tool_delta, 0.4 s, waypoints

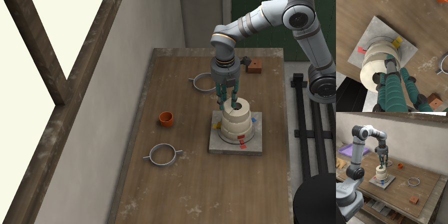R 83 1098 1017, 0 100 -2, -94 1 34, 36. Base. Camera 1290, -9 74 67, 99 12 0

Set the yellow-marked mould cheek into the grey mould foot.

R500501504500500500464
